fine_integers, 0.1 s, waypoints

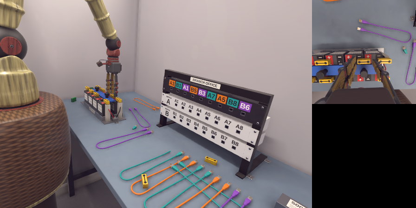R 527 96 139, 0 0 -100, -16 -99 0, 55. Base. Camera -89 -748 440, 73 60 -33, 65 -75 9
52687,9607,13937,31306,-2474,-71,5505,0,0,0

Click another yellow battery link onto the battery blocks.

52603,7775,16337,31338,-2368,3,6002,69,7,0
